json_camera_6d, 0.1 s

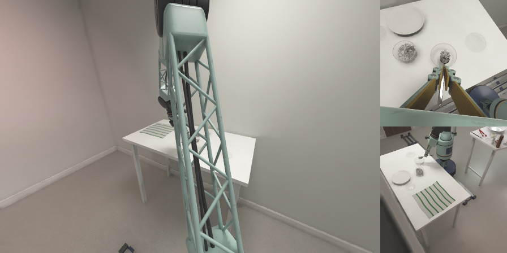R -8 92 938, 37 75 55, 50 33 -80, 6. Base. Camera 1474, 0 -92 -39
{"arm": {"position": [-0.008, 0.092, 0.938], "rotation": [0.780, -0.573, 0.250, 0.502, 0.335, -0.798], "gripper": 0.006}, "base": [0.000, 0.000, 0.000]}

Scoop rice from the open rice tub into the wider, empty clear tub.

{"arm": {"position": [0.000, 0.087, 0.939], "rotation": [0.833, -0.439, 0.337, 0.502, 0.341, -0.795], "gripper": 0.000}, "base": [0.000, 0.000, 0.000]}
